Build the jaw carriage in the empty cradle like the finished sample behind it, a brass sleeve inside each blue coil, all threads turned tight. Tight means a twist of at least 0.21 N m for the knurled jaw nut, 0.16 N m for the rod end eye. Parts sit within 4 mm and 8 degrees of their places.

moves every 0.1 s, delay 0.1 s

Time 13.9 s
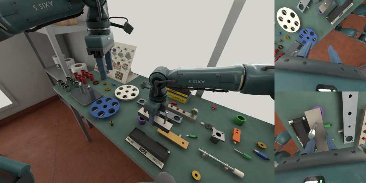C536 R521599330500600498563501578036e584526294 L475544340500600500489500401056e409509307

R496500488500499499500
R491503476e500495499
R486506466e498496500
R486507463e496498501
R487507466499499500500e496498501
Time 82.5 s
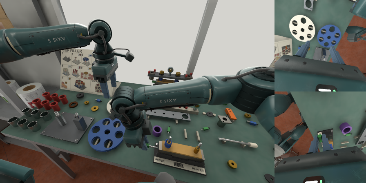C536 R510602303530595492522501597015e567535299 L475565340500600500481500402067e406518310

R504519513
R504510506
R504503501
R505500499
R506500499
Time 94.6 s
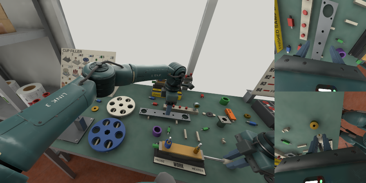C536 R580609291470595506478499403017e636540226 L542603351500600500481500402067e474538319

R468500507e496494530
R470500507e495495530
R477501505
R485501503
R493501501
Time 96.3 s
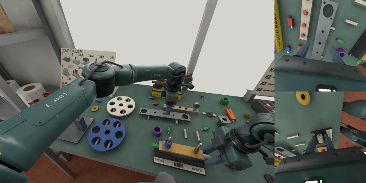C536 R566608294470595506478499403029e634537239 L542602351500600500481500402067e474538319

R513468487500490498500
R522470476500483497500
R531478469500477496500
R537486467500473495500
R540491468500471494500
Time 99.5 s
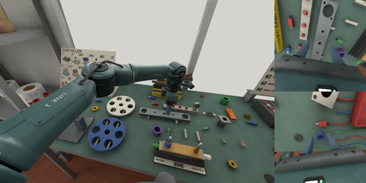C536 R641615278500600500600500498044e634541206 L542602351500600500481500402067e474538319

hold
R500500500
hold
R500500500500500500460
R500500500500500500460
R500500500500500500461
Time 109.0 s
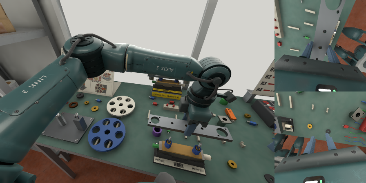C536 R607581290500600500598500519035e636534221 L545584305500600500477500403046e470521318

L496507485
L499507494
L501507499
L500506500500499500500
hold
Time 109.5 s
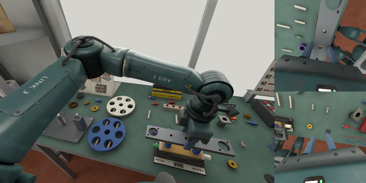C536 R607581290500600500598500519035e636534221 L543588299500600500477500403046e471522319

L500500500
hold
hold
L500507500
L500515500
L500516500
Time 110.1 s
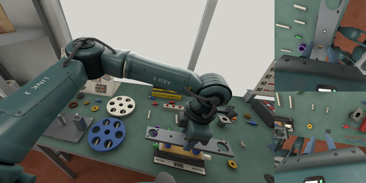C536 R607581290500600500598500519035e636534221 L543592300500600500478500402046e471524319

L500512500
hold
L500501500
hold
hold
L500501500500500500511
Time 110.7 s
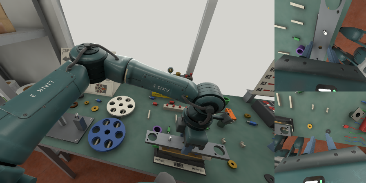C536 R607581290500600500598500519035e636534221 L543595300500600500478500403047e472525319

hold
hold
hold
hold
hold
R499504512498492499518 L499486502500499500500
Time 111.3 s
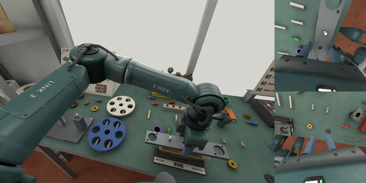C536 R607582291500600500598500520035e636534221 L543595300500600500478500402058e472526319

R498508525497484499500e497489532 L496473506500496500490
R496512537495476498500 L486473518500485500500
R496513544495472497500 L476481528500474500500
R496515547495470496500 L471489534500469500500
R496515548495469495500 L471495536500468500500
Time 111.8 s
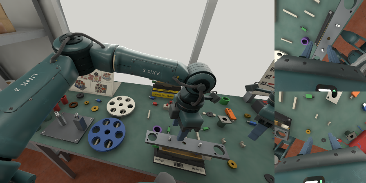C536 R606588309505600492582500558053e632529244 L535584310500600500510500401048e460520321

R497515549496469495500 L471497536500468500500e468495503
R497515549496469494500 L470498536500468500500e470494501
R497515549497469493500 L470498535500468500500
R497516549498469493500 L469499534500468500500
R497515550498469493500e469504538 L468500531500468500500
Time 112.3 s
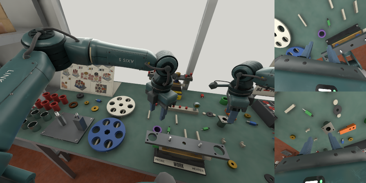C536 R604597338522597492532500595053e619530270 L517583331501600500569500427048e444518321

R498514549499470493500 L467501529500468501500
R498512542500475494500 L466502528500468501500
R499510532500480496500 L466503528500468500500
R499505519500488497500 L466502527500468500500
L465502526500468500500
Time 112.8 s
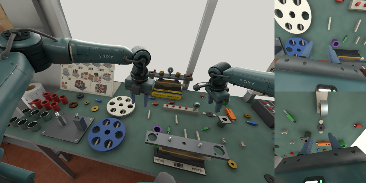C536 R603602354531595500497501600053e606534283 L499584346500600500598500479048e430519320

R500500501 L464503525500468500500
R501500500 L463505523500468500500
L463506522500468501500e480500493
L462507521500468501500e481499492
L461507519500468500500
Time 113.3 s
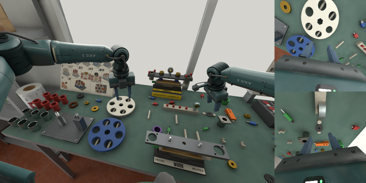C536 R603602355531595501497500600053e605534283 L479587358500600500593500538048e419519316

L460507518500468500500
L460508518500468500500
L460508518500468501500
L459509516500468501500
L458510514500468500500
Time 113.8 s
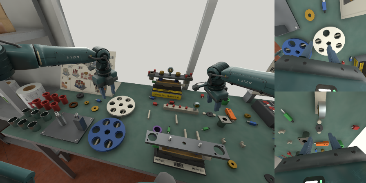C536 R603602355531595501497500600053e605534283 L460591367500600500560500580048e409522312

L456511512500468500500
L456512511500468500500
L455513510500468500500
L455513509500468501500e488504492
L455513509500468501500
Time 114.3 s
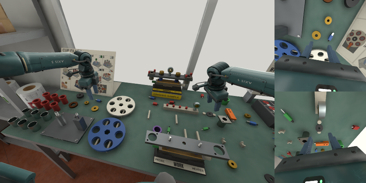C536 R603602355531595501497500600053e606534283 L436597373500600500504500600048e401526308

L456512510500469500500
L463511507500475500500
L473507505500481500500
L486503503500490501500
L496501501
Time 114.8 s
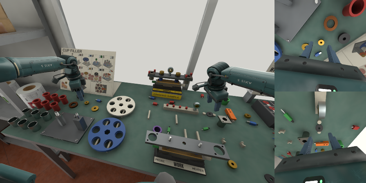C536 R603602355531595501497500600053e605534283 L419602376500600500464500593048e398529306

hold
L501500500501500500500
hold
hold
R503510500501499500500
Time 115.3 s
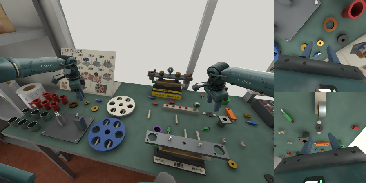C536 R603602355531595501497500600053e605534283 L419602376500600500464500593048e397529306

R506520499501498499500
R506530499500498499500 L500500500
R503532500
R501528500
R500519500
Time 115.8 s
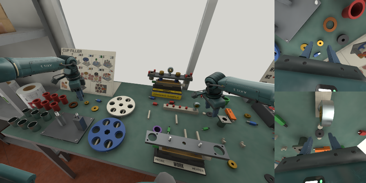C536 R605617354532595502495500600053e605540284 L419602376500600500464499593048e397529306

R500510500
hold
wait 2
R500499500500500500460
R500499500500500500460
R500500500500500500460
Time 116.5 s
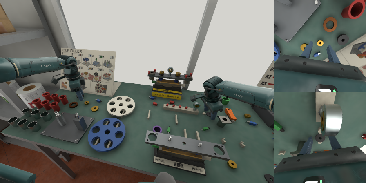C536 R605618354532595502494500600049e605542284 L419602376500600500464499593048e397529306

R500500500500500500460
R500500500500500500465
hold
hold
hold
R500486500
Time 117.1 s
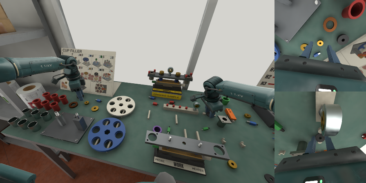C536 R605618354532595502494500600030e605542284 L419602376500600500464499593048e397529306

R498471499
R489460492500502501500
R477460484500503503500
R467464478499504505500
R460471473499506506500e507479491
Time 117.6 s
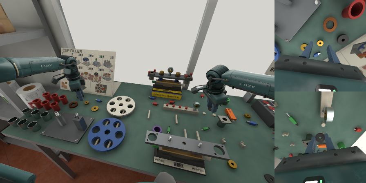C536 R596600349528596501498499600030e609532280 L419602376500600500464499593048e397529306

R456476470499506506500e505483493
R453478469499506506500e504488494
R453481469499507506500e502491496
R453484468500507506500e500489497
R451487468500507507500e499493499
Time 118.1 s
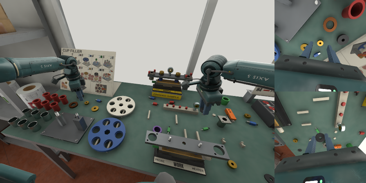C536 R572589333519598499510499600030e611524277 L419602376500600500464500593048e397529306

R450489468500507507500e496494502
R450493468500507507500
R450496468500507507500
R450500468500507507500
R451502469501506506500
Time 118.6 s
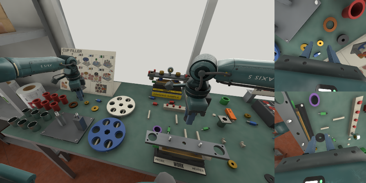C536 R546585316506600498522500597030e608522280 L419602376500600500464499593048e397529306

R459503473501505505500
R469503479500504505500
R482502489500503503500
R493501496
hold
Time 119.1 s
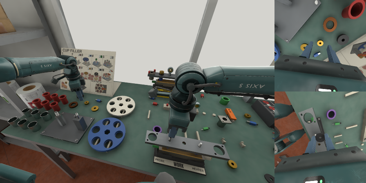C536 R532586307500600499529500596030e603522283 L419602376500600500464499593048e397529306

hold
hold
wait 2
R498501492500500501500
R495502484 L501501501
R496504487 L505508503
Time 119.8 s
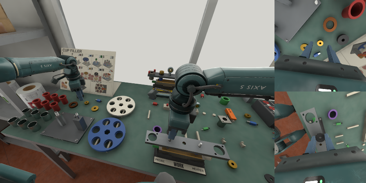C536 R531586303499600500529501596030e603523283 L420602377500600501464499593048e397529306

R498505496 L508517506
R500508500 L507526505
R500511501 L504530503
R500512500e500502501 L502527501
R500510500 L500519500500500500500
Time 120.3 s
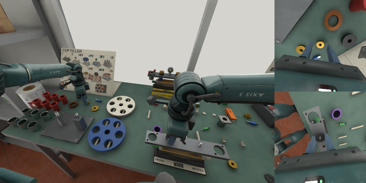C536 R531592302499600499529501596030e603525284 L422616378500600500464500593048e402535310

R500506500 L500509500
L500503500
hold
hold
R500501500500500500514 L500500500500500500460
L500500500500500500460
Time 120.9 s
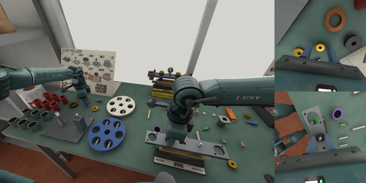C536 R531593302500600500529501596034e603525284 L422617378500600500464500593042e402536310

L500500500500500500460
L500500500500500500467
hold
hold
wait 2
R504487499500501500500 L500487500
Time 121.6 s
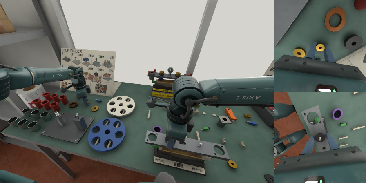C536 R531593302500600500529501596044e603525284 L422617378500600500464500593027e402536310

R511476497500503500510 L501473499500501500500
R528477493501508500500 L510463493500503500500
R546487490500513500500 L521462486500506500500e493478492
R555494488500516500500 L532468479500509500500
R557498488500517500500 L539476473499511500500
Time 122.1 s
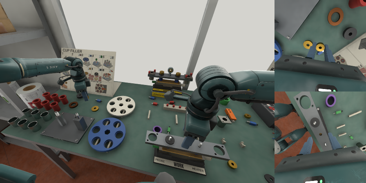C536 R548584299500600500545500590054e617522270 L430601373500600501472499596027e398527307

R556501488500517500500 L542482471499512500500
R556503488500517500500 L543483472500512499500
R556507488500516500500 L543484471500512499500
R556510488500516500500 L543484471499512500500
R554512488499516499500 L544486471499512500500e512487505
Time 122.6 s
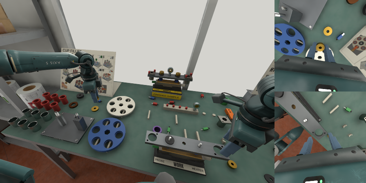C536 R578587292499600501570500572054e633530240 L453592357500600500493500600027e399522306

R554515489499516499500e509513452 L544487471499512500500e515486507
R553517489500516500500 L543489470500513500500e517488508
R553519489500516500500 L544489470500513499500e519489509
R552522489500515499500 L544491470500512499500
R550522490500514499500 L545492471500513500500
